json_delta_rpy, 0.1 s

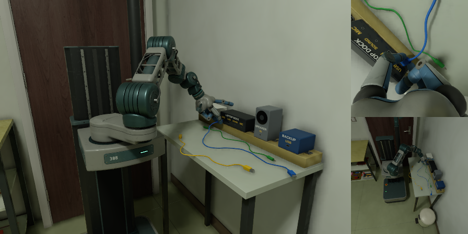R -16 566 60, 20 55 -81, -98 12 -16, 9, tips 0 -24 162, -24 0 98, 0 5 151, -118 0 143. Base. Camera 929 -157 421, -86 43 -28, 46 89 -1

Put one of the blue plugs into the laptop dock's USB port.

{"arm": {"position": {"x": 1.2, "y": 0.9, "z": 0.2}, "grip": 0.00}}
